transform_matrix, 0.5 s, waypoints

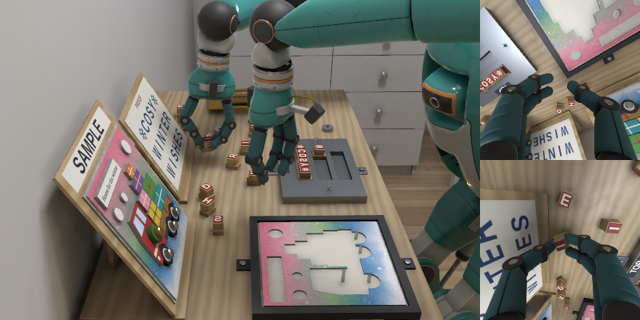R 632 -25 900, 13 3 -99, -99 9 -12, 14, tips 0 -16 145, 12 16 146, -12 15 146. L 561 208 954, 1 -1 -100, 73 68 0, 21, tips 0 20 146, 12 -18 147, -12 -18 146. Base. Camera 759 965 1408, -17 -86 -49, -98 20 -1
right matrix: -0.090 -0.988 0.127 0.632 -0.995 0.095 0.032 -0.025 -0.044 -0.124 -0.991 0.900; gripper: 0.014; thumb: 0.000 -0.016 0.145; index: 0.012 0.016 0.146; middle: -0.012 0.015 0.146
left matrix: -0.684 0.729 0.006 0.561 0.729 0.684 -0.013 0.208 -0.013 -0.004 -1.000 0.954; gripper: 0.021; thumb: 0.000 0.020 0.146; index: 0.012 -0.018 0.147; middle: -0.012 -0.018 0.146
base: 0.000 0.000 0.000

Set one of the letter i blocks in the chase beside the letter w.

right matrix: -0.257 -0.947 0.195 0.546 -0.966 0.260 -0.009 0.002 -0.042 -0.191 -0.981 0.940; gripper: 0.000; thumb: 0.000 -0.012 0.144; index: 0.012 0.011 0.145; middle: -0.012 0.013 0.145
left matrix: -0.684 0.729 0.006 0.561 0.729 0.684 -0.013 0.208 -0.014 -0.004 -1.000 0.954; middle: -0.012 -0.019 0.146
